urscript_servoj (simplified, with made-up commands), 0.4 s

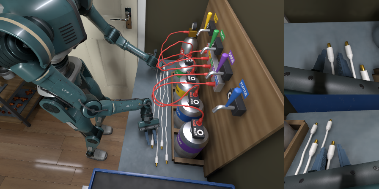R joints 27 1 -45 45 -30 -85 -63, 486 -239 17, 27 -75 -60, -94 -34 0, 28. L joints 23 20 -36 59 -14 -74 -78, 494 378 17, 23 63 -74, 94 -34 0, 28. Torso joints 479. Base. Camera 454 -582 839, -5 63 -78, 99 10 2
right: servoj([0.4661, 0.0159, -0.7886, 0.7864, -0.5292, -1.4831, -1.1036])
right: rq_move(189)
left: servoj([0.3976, 0.3469, -0.6229, 1.0291, -0.2382, -1.2980, -1.3547])
left: rq_move(189)
set_torso([0.479])
set_base([0.000, 0.000, 0.0000])

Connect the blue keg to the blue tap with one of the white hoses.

right: servoj([0.4737, 0.0070, -0.7901, 0.7533, -0.5313, -1.4649, -1.0907])
left: servoj([0.4007, 0.3400, -0.6258, 1.0107, -0.2418, -1.2866, -1.3485])
set_base([0.000, 0.000, 0.0001])
